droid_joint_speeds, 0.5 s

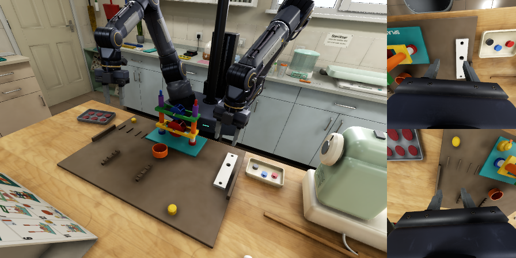R joints -12 15 -10 100 -17 57 -12, 468 -236 163, 16 6 -98, -34 94 0, 46. L joints -8 14 -2 114 -25 52 12, 405 212 109, 8 -1 -100, 15 99 0, 58. Torso joints 502. Base. Camera 935 299 491, -77 -31 -56, -42 90 7

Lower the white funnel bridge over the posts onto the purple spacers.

[0.00, 0.00, 0.00, 0.00, 0.00, 0.00, 0.00, 0.58, 0.21, 0.28, -0.03, -0.23, 0.02, 0.01, 0.02, 0.47, 0.000, 0.000, 0.000, 0.000]
